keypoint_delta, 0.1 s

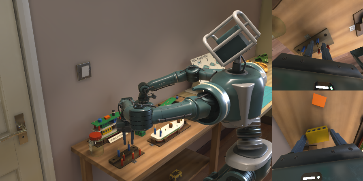R 30 788 1538, 0 100 0, 81 0 -58, 82. L -55 748 1223, 0 100 0, 100 0 4, 26. Base. Camera 817, -1 36 93, 100 2 0

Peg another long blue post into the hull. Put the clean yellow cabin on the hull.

R500505499501500500501500500 L500518500500500500500500500 B500500500
